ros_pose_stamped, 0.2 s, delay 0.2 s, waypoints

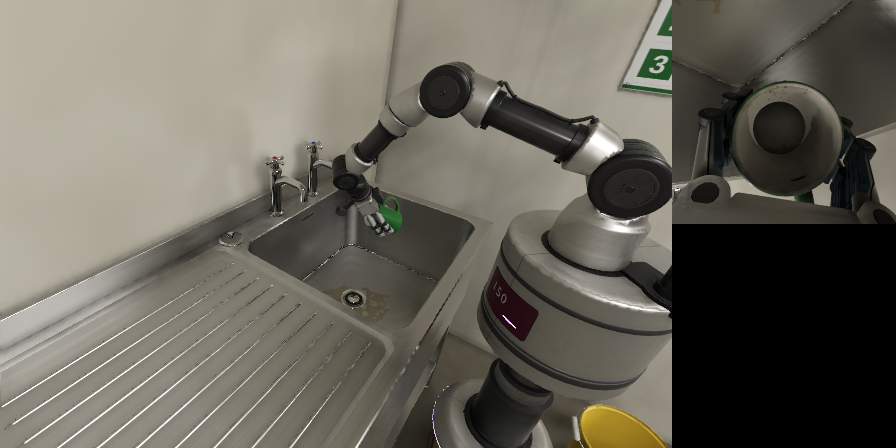R 311 -430 274, -58 -26 -77, -6 -93 36, 75. Camera 651 461 840, -18 -83 -53, -98 17 6
pose: {position: {x: 0.3106, y: -0.4300, z: 0.2742}, orientation: {x: 0.937, y: -0.082, z: -0.296, w: 0.164}}
gripper: {position: 0.0753}

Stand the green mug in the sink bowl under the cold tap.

pose: {position: {x: 0.3339, y: -0.4471, z: 0.2331}, orientation: {x: 0.963, y: -0.174, z: -0.165, w: 0.119}}
gripper: {position: 0.0656}
